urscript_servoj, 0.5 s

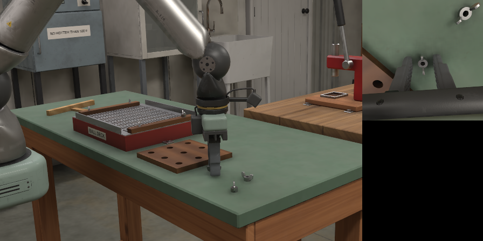R joints 37 34 -11 107 9 40 -17, 389 -354 14, 0 0 -100, -58 -81 0, 30. Torso joints 505. Base. Camera -276 -1129 369, 58 78 -24, 79 -61 -5
servoj([0.6466, 0.5887, -0.1852, 1.8758, 0.1609, 0.6930, -0.3031])
rq_move(185)
set_torso([0.505])
set_base([0.000, 0.000, 0.0000])

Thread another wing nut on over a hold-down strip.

servoj([0.6442, 0.5771, -0.1882, 1.8723, 0.1576, 0.7081, -0.3003])
rq_move(254)
set_base([0.000, 0.000, -0.0001])
